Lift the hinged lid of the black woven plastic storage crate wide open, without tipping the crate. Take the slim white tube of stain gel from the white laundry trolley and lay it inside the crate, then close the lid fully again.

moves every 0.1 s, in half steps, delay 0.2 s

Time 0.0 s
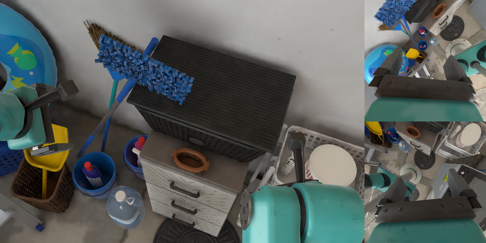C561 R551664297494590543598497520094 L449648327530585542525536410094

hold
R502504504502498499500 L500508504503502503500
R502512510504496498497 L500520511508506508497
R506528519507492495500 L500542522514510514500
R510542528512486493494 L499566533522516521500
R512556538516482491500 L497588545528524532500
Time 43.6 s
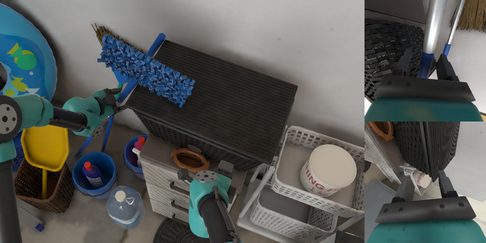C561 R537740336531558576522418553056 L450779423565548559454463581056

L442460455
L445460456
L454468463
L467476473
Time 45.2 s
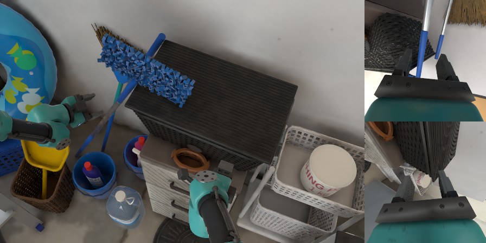C561 R537740336531557576522418553056 L431766409565548559454463581056

hold
hold
hold
hold
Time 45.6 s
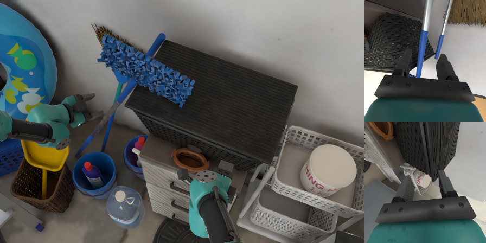C561 R537740336531557576522418553056 L431766409565548559454463581056

done
